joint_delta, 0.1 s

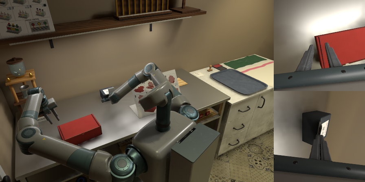R joints 108 24 -136 91 -145 71 -151, 855 -302 950, 80 -45 -41, 39 -13 91, 0. L joints 101 33 -92 66 104 -84 18, 773 228 1021, 12 -24 -96, -27 -94 20, 36. Torso joints 640. Base. Camera -367 561 1871, 61 -59 -52, -71 -71 -3

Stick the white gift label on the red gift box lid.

R496499499498504497497501 L500499500497500500499500 B500500500
